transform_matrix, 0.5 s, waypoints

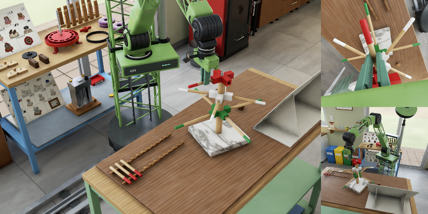R 928 84 1139, 0 -1 -100, -99 -17 0, 11. Base. Camera 2152 -426 1972, -79 21 -58, 28 96 -4
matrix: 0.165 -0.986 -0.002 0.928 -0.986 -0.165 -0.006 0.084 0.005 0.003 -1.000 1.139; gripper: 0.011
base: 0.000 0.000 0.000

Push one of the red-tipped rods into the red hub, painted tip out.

matrix: 0.165 -0.986 -0.002 0.926 -0.986 -0.165 -0.005 0.094 0.005 0.003 -1.000 1.139; gripper: 0.000
